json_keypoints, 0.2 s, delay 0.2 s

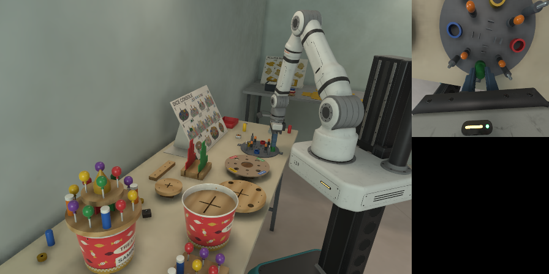R 24 -415 48, 0 0 -100, -43 -90 0, 19. Base. Camera 830 741 642, -33 -86 -39, -94 34 4
{"arm": {"points": [23.7, -414.8, 168.3, 32.3, -397.5, 48.3, 15.7, -432.3, 48.3]}, "base": [0.0, 0.0, 0.000]}

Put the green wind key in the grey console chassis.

{"arm": {"points": [23.8, -414.6, 168.0, 35.6, -390.3, 48.0, 12.5, -438.6, 47.9]}, "base": [-0.2, 0.0, 0.001]}
